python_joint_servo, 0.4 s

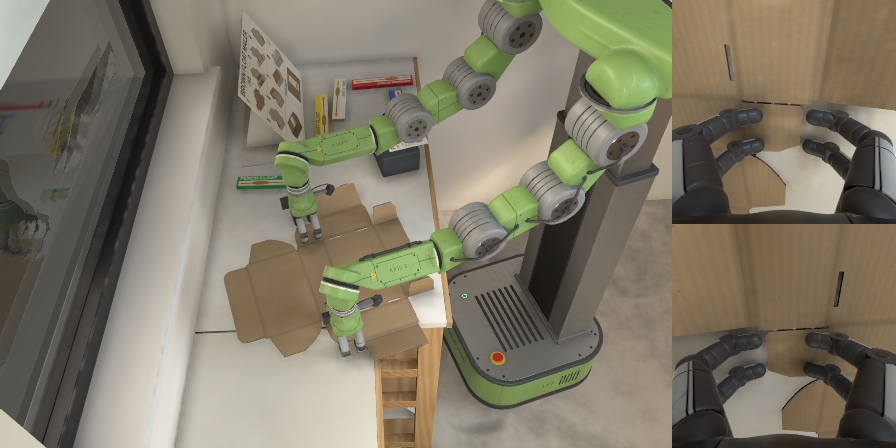R joints -4 34 27 34 147 116 55, 647 -136 0, 0 9 -100, -2 100 9, 41, tips 18 -29 130, 18 29 131, -18 29 131, -18 -29 130. L joints 3 32 30 32 44 -116 -53, 645 205 0, 0 -10 -100, -1 100 -10, 42, tips 18 29 130, 18 -29 131, -18 -29 130, -18 29 130. Torso joints 687. Base. Camera 787 946 1302, -13 -63 -76, -95 29 -8
right.servo_j([-0.068, 0.585, 0.472, 0.601, 2.563, 2.019, 0.958])
right.gripper.move(0.041)
right.move_thumb(0.018, -0.029, 0.130)
right.move_index(0.018, 0.029, 0.131)
right.move_middle(-0.018, 0.029, 0.131)
right.move_ring(-0.018, -0.029, 0.130)
left.servo_j([0.056, 0.562, 0.523, 0.567, 0.772, -2.027, -0.930])
left.gripper.move(0.042)
left.move_thumb(0.018, 0.029, 0.130)
left.move_index(0.018, -0.029, 0.131)
left.move_middle(-0.018, -0.029, 0.130)
left.move_ring(-0.018, 0.029, 0.130)
torso.move(0.687)
base.move(0.000, 0.000, 0.000)

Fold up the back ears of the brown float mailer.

right.servo_j([-0.075, 0.589, 0.464, 0.601, 2.567, 2.012, 0.970])
right.gripper.move(0.042)
right.move_thumb(0.018, -0.030, 0.131)
right.move_ring(-0.018, -0.029, 0.131)
left.servo_j([0.048, 0.563, 0.518, 0.565, 0.768, -2.020, -0.926])
left.move_thumb(0.018, 0.029, 0.131)
